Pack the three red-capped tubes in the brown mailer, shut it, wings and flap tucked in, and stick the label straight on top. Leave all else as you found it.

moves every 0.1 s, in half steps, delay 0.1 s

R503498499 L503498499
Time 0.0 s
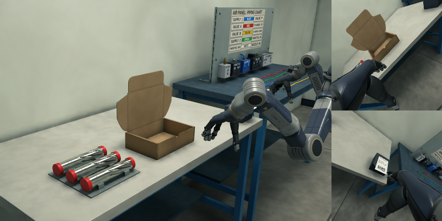C518 R643612662500600500438500578096t515488623i521606624m504606625r487607622l472604602e692628625 L553616528500600500562500422096t515512623i521394624m504394625r487393622l472396602e621615521

R503494499 L503494499
R503482499e500482500 L503480499e500482500
R502466501e503466499 L502464501e500466500
R504454500e498456499 L504452500e500456500
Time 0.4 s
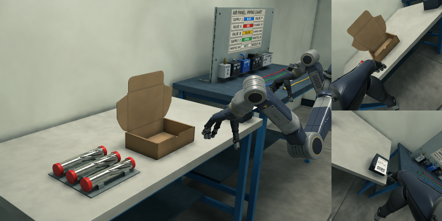C518 R643609662500600500438500578096t515488623i521606624m504606625r487607622l472604602e692626625 L553613528500600500562500422096t515512623i521394624m504394625r487393622l472396602e621613521

R504450500e495454501 L504448500e496454500
R503452499e496454500 L503452499e496456500
R503458499e498458499 L502458501e500460500
R503460499e500460500 L503460499e500460500
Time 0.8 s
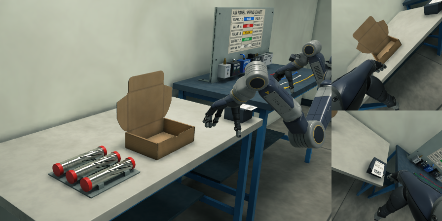C518 R643599662500600500438500578096t515488623i521606624m504606625r487607622l472604602e691616625 L553603529500600500562500422096t515512623i521394624m504394625r487393622l472396602e621603521

R503460499e500460500 L503458499e500460500
R503464499e503464499 L503464499e502464501
R503476499e508474498 L503476499e503472502
hold
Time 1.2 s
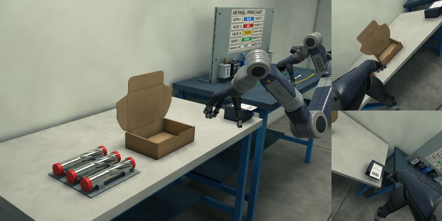C518 R643591662500600500438500578096t515488623i521606624m504606625r487607622l472604602e691607625 L553595528500600500562500422096t515512623i521394624m504394625r487393622l472396602e621595521

hold
R502500501
hold
hold
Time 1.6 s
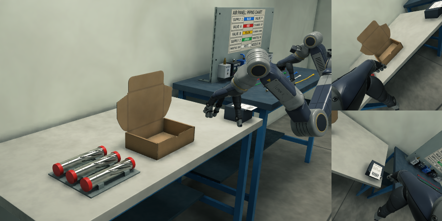C518 R643590662500600500438500578096t515488623i521606624m504606625r487607622l472604602e692606625 L553595528500600500562500422096t515512623i521394624m504394625r487393622l472396602e621593521

B500501500
B501505501
B502511503
B503517505
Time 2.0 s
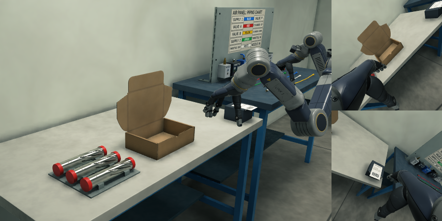C518 R642590661500600500437500578096t515488623i521606624m504606625r487607622l472604602e691606624 L553594528500600500563500422096t515512623i521394624m504394625r487393622l472396602e621593521

B503523506
B504529507
R504498498 B505535509
B506540511
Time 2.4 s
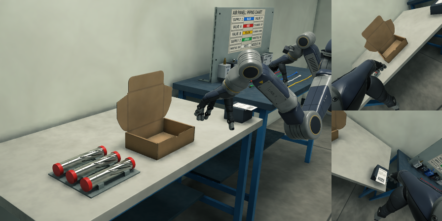C518 R630590654500600500436500577096t515488623i521606624m504606625r487607622l472604602e682606619 L544595518500600500564500423096t515512623i521394624m504394625r487393622l472396602e613593514

B507544512
B508548512
B508551513
B508554514
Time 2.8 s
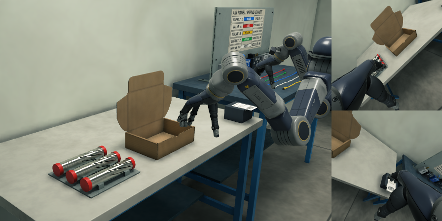C518 R610590640500600500433500574096t515488623i521606624m504606625r487607622l472604602e664606607 L528594501500600500567500426096t515512623i521394624m504394625r487393622l472396602e599593500

B508557515
B508559516
B509560516
B509560516
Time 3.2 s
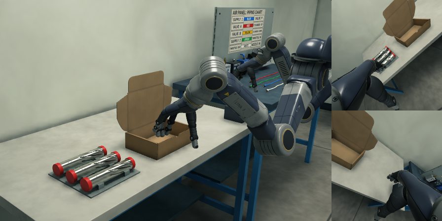C518 R585590621500600500430500571096t515488623i521606624m504606625r487607622l472604602e641606592 L510595479500600500571500429096t515512623i521394624m504394625r487393622l472396602e581593482

B509560516
B509559515
B509557515
B508555514
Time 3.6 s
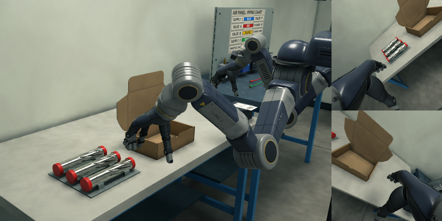C518 R560590601500600500426500567096t515488623i521606624m504606625r487607622l472604602e617606574 L492595455500600500574500433096t515512623i521394624m504394625r487393622l472396602e563593461

B507552514
B507549513
B507545512
B506540510
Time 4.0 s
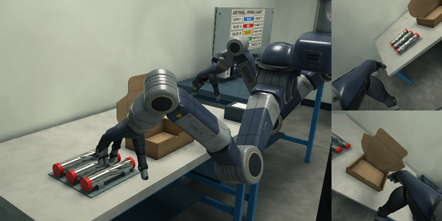C518 R540590582500600500423500564096t515488623i521606624m504606625r487607622l472604602e597606557 L478595433500600500577500436096t515512623i521394624m504394625r487393622l472396602e548593442

B505535509
B505529508
B504524506
B503518505
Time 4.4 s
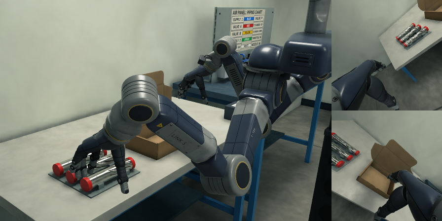C518 R527590570500600500422500562096t515488623i521606624m504606625r487607622l472604602e584606546 L470595419500600500578500438096t515512623i521394624m504394625r487393622l472396602e538593429

B502512503
hold
hold
hold
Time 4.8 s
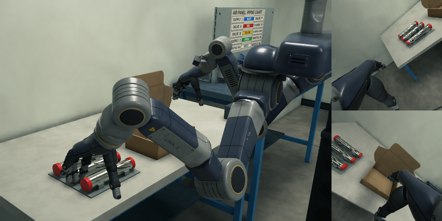C518 R523590566500600500421500562096t515488623i521606624m504606625r487607622l472604602e580606542 L467595415500600500579500438096t515512623i521394624m504394625r487393622l472396602e535593424

hold
hold
hold
hold
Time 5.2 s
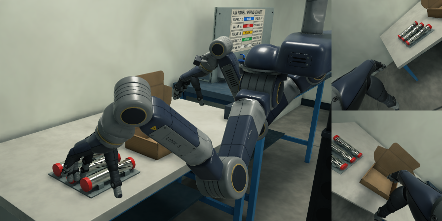C518 R523590566500600500421500562096t515488623i521606624m504606625r487607622l472604602e580606542 L467595416500600500579500438096t515512623i521394624m504394625r487393622l472396602e535593425

Li501500500r500513502l500503502
Li502500500m501500500r501546492l502524507
Li502500500m502500500r502561468l506556494
Lr502549450l507561465
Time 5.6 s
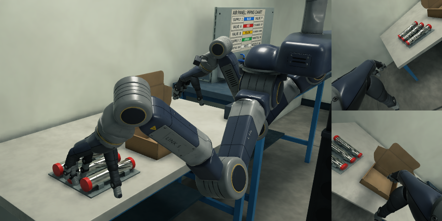C518 R523590566500600500421500562096t515488623i521606624m504606625r487607622l472604602e580606542 L467594416500600500579500438096t515512623i522395624m505394625r488426620l473412608e535593425

Lr502521458l504537454
Ll501509465
Ll500500488
Lr500500495l501499495
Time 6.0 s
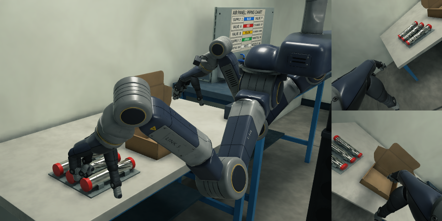C518 R523590566500600500421500562096t515488623i521606624m504606625r487607622l472604602e580606542 L467595416500600500579500438096t515512623i523394624m506394625r490460571l478462563e535593425

hold
Ri501500500r500487501l500497502 Lr500499497
Ri502500500m501500500r500460494l502476507
Ri502500500m502500500r502439468l506444494 Lr500500499
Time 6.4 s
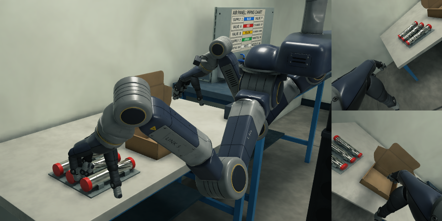C518 R523590566500600500421500562096t515488623i522605624m504606625r487598622l472602604e580606542 L467595416500600500579500438096t515512623i523394624m506394625r490460567l479461560e535593425

Rr503450451l507439465
Rr502476453l504463454
Rr501496474l501491465
Rr500500491l500500488
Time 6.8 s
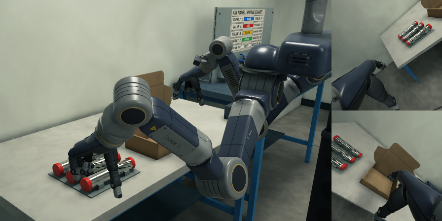C518 R523590566500600500421500562096t515488623i523606624m506606625r490540568l478538565e580606542 L467595416500600500579500438096t515512623i523394624m506394625r490460566l479461560e535593425

R503500502t500501501i501497501m500498500r500500498l501501495 L503498502t500498501i501503501m500502500
R511502518499500506500t500510501i500487501m500490500e508506498 L501504519t500490501i500513501m500510500
R519506539498500512500t500511501i500485501m500488500e516514496 L498516545t500489501i500515501m500512500
R528512560496500519500t500515501i500489500m500488500e526520492 L495526573501500503500t500486501i500511500m500512500
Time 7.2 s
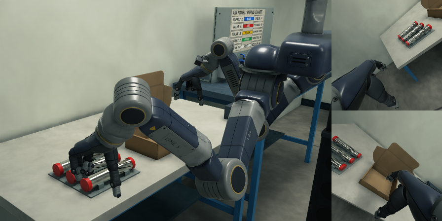C518 R524591569497600499421498562089t515494624i523596626m506600625r490540566l479539560e581607542 L467596419500600500579500438089t515506624i523404626m506400625r490460566l479461560e535594425

R535516580496498523500t500513500i500490500m500488500e531528502 L491532592502500504500t500488500i500510500m500512500
R537518588494498527500t500513500i500489500m500488500e531534522 L492534599t500488500i500510500m500512500
R538520591494500527500t500512500i500489500m500488500e530536533 L492536599503500502500t500495500i500504500m500506500
R539520589494500527500t500505500i500499500m500498500r500500499e530536536 L489536600502500504500t500496500i500503500m500505500
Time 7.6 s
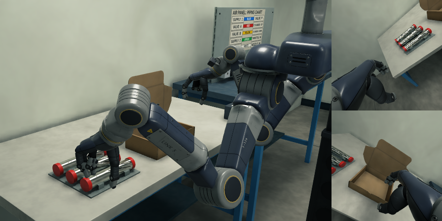C518 R532595589477597495422485561055t515512624i523580626m506583625r490540566l479539560e588615545 L464604442498600502579502439059t515490624i523417626m506416625r490460566l479461560e536607436

R540518587495500529500t500499500i500499500m501499500e532532537 L490536598t500497500i500502500m500502500
R539518589496500528500t499500500i500498500m500499500e537532544 L492536599503500502500t500501500i500501500m500501500
R539520589496498528500t501514499i500491499m500491499r500500498l500500498e535528543 L492536599t500497500i500502500m500502500
R539520589493498528500t500504500i500498500m500496500r500500501l500500499 L491536601502500504500t500487499i500506499m500507499r500499498l500500498
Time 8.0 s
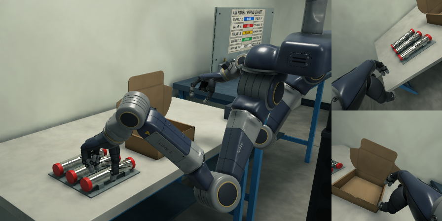C518 R538599606460591491426473561052t515513624i523579626m506581625r490540566l479539560e594620552 L462612461497600503579504439056t515489625i523419626m506418625r490460566l479461560e536614444

R537520588493500528500t501510499i500495499m500494499r500501500 L491536601t500499500i500501500m500501500r500499500l500500499
R537520585496500528500t499495500i500503500m500501500r500500501l500500501 L490536598502500504500t500502500i500498500l500500501
R537520584496498528500i500502500 L490536598r500500501l500500501
R531516571496500523500 L492536599502502504500
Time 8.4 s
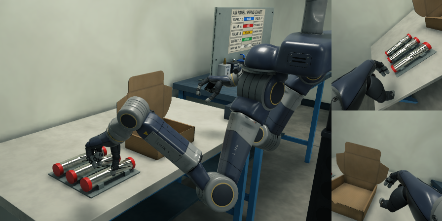C518 R546603626441580487432461562041t515520624i523575625m506576625r490540566l478539559e598624560 L459620484495600504579507439052t515486624i523420625m506420625r490459566l479461559e538620454

R521510551497500517500e485494522 L492536599
R512504528499500511500 L490536598502500504500
R507500508 L488536597
L493530581502500504500
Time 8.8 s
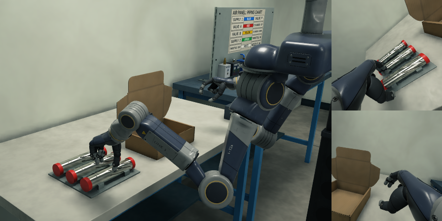C518 R549605636433573485437454563046t515516624i523577625m506577625r490540566l478539559e597623565 L456629506493600506578509438053t515487624i523419625m506419625r490459566l479461560e538623462

L496520560
L499512534
L500504512
hold
